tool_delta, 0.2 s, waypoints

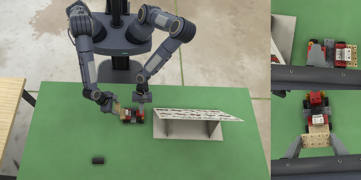R -73 1097 415, 51 86 -2, -4 0 -100, 63. L 67 1113 402, -1 81 -59, -100 0 1, 0. Base. Camera 1214, 3 90 44, 100 -3 0

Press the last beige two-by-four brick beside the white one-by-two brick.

R520509521502500497490 L500500500 B500500500
